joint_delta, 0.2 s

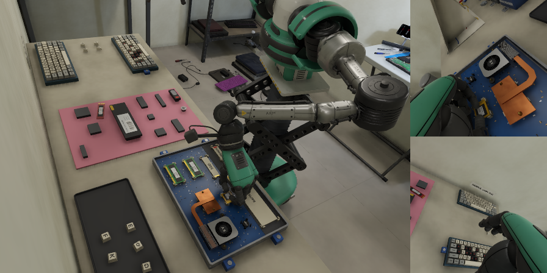R joints 108 41 -70 113 -109 99 -113, 490 -87 290, 0 0 -100, 100 0 0, 96, tips 15 -12 123, 21 106 124, 4 106 125, -13 107 122, -28 104 102. L joints 73 92 -81 112 57 -99 133, 355 534 22, 0 0 -100, 35 -94 0, 4, tips 18 -33 106, 18 -60 108, 7 -44 74, -10 -40 66, -21 -39 59. Torso joints 217. Base. Camera 568 937 620, -21 -71 -67, -98 16 14

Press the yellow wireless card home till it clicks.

R500500500500500500500500 L502501502501501497498501t500500500i500499500m500500500r500500499l500500500 B500500500
